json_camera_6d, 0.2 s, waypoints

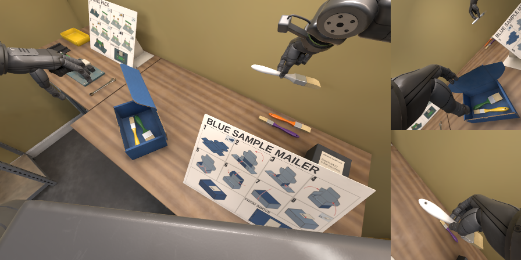R 239 -160 437, -10 59 80, 35 -73 59, 5, tips 11 30 104, 19 47 105, 5 49 105, -8 36 47, -18 35 43. L -299 -108 392, 13 43 90, -70 68 -22, 60, tips 12 -3 105, 20 -75 106, 5 -76 106, -8 -34 55, -18 -33 50. Base. Head 6 57. Camera 627, 0 -54 -84
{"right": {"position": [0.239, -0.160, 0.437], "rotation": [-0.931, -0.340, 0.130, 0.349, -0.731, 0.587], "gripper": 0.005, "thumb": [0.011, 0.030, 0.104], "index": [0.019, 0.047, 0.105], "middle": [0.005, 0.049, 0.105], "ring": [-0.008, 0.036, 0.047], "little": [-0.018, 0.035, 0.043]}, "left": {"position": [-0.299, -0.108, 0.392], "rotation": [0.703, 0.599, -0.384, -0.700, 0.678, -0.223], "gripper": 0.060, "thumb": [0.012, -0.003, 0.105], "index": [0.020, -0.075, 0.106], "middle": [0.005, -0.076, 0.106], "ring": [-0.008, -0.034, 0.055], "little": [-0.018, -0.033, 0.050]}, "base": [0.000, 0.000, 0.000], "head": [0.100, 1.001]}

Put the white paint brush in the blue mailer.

{"right": {"position": [0.235, -0.160, 0.436], "rotation": [-0.932, -0.339, 0.131, 0.349, -0.732, 0.586], "gripper": 0.000, "thumb": [0.015, 0.064, 0.085], "index": [0.017, 0.033, 0.098], "middle": [0.004, 0.031, 0.094], "ring": [-0.008, 0.036, 0.047], "little": [-0.018, 0.035, 0.043]}, "left": {"position": [-0.302, -0.107, 0.392], "rotation": [0.703, 0.598, -0.385, -0.700, 0.679, -0.222], "gripper": 0.060, "thumb": [0.012, -0.003, 0.105], "index": [0.020, -0.076, 0.106], "middle": [0.005, -0.076, 0.106], "ring": [-0.008, -0.034, 0.055], "little": [-0.018, -0.033, 0.049]}, "base": [-0.013, 0.036, 0.000], "head": [0.101, 1.001]}
